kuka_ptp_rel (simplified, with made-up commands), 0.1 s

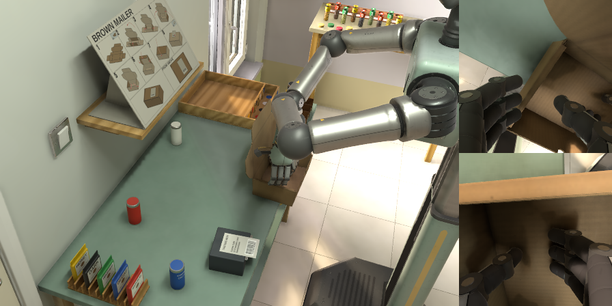R joints 72 14 -112 85 -61 -21 -17, 478 -45 823, 10 0 -99, -99 4 -10, 31, tips 0 -25 145, 23 23 146, 0 24 147, -23 24 147. L joints 74 28 -98 102 -77 -20 -82, 467 110 912, 6 1 -100, 43 -90 1, 38, tips 0 31 145, 23 -24 147, 0 -24 146, -23 -24 146. Torso joints 863. Base. Camera 242 1343 2023, 24 -74 -63, -94 -34 4

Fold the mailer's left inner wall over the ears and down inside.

R: GRIP(32.4)
L: PTP_REL {A1 2.26, A2 -0.63, A3 -2.86, A4 -0.41, A5 1.89, A6 2.60, A7 6.83}
L: GRIP(34.1)
L: SET_thumb({thumb_x 0.0, thumb_y -2.2, thumb_z -0.1})
